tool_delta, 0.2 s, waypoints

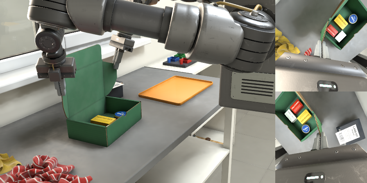R -105 350 1295, -32 93 -18, -56 -3 83, 2. L -260 347 996, -4 93 37, 100 3 3, 2. Base. Camera 547, -1 34 94, 100 4 0

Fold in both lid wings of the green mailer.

R501487501492500517498 L500513501508500482498
